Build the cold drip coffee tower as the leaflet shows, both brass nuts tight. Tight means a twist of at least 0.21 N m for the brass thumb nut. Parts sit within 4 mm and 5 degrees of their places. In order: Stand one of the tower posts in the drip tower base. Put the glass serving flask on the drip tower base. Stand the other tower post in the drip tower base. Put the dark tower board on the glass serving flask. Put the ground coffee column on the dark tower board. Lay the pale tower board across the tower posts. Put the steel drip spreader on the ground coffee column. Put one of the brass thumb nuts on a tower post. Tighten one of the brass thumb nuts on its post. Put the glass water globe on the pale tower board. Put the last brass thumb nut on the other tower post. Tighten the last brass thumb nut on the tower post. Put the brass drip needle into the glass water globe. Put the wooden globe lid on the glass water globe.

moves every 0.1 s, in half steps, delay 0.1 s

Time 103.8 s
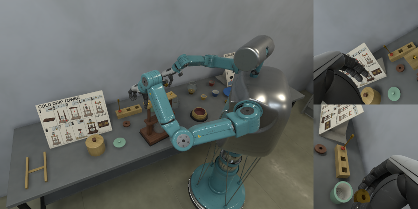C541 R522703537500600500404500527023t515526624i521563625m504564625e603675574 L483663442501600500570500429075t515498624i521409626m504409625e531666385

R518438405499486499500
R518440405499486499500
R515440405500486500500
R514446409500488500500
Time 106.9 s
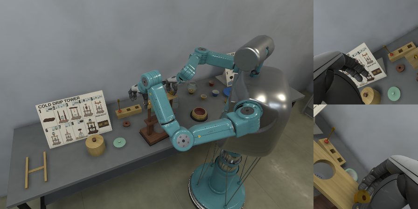C541 R528693501501600500456500590023t514526624i521563626m504564625e574643540 L483663442501600500570500429075t515498624i521409626m504409625e531666385

R500500500500602500500e487444419
R500500500500602500500t503512498e491464424 Le500500500
R500500500500600500500e494478426 Le500502500
R500502500500600500500e497486429
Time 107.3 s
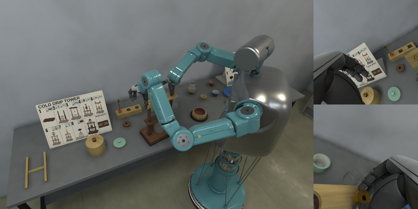C541 R528693502501600500528500596023t514526624i521562625m504564625e572635524 L483663442501600500570500429075t515498624i521409626m504409625e531666385

R499500499500594500500e500494438
R500500497499560501500
hold
R500500500500502500500t502510497i500494498
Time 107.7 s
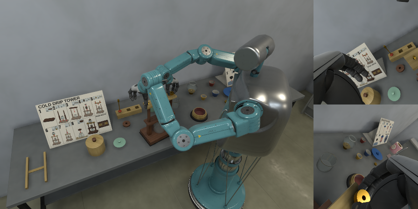C541 R528692501500600500573500568022t515526624i521563625m504564625e571634516 L483663442501600500570500429075t515498624i521409626m504409625e531665385

Rt501508498i500495499
hold
R500500500500500500500t501506499i499496499m500497499
Rt500502500i500499500m500499500
